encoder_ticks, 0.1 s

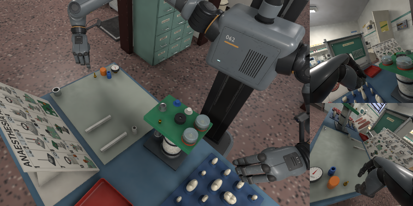R joints 92 110 -114 80 153 -61 -80, 447 -578 91, 2 5 -100, 71 70 5, 10, tips 17 27 123, 25 65 125, 6 44 75, -13 40 67. L joints 11 43 7 135 66 -68 22, 529 177 235, 23 -53 -82, -84 32 -44, 0, tips 15 -38 123, 24 -49 124, 6 -50 124, -13 -51 121. Torso joints 610. Base. Camera 849 101 723, -53 -35 -77, -62 78 7
3096,3295,747,2956,3788,1351,1136,10,17,27,123,25,65,125,6,44,75,-13,40,67,2177,2533,2132,3589,2799,1277,2302,0,15,-38,123,24,-49,124,6,-50,124,-13,-51,121,610,0,0,2048

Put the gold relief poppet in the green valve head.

3093,3300,746,2964,3788,1357,1134,11,17,27,123,25,66,125,6,44,75,-13,41,66,2177,2533,2132,3589,2799,1276,2302,0,16,-41,122,24,-52,124,6,-50,123,-13,-52,121,610,0,0,2048
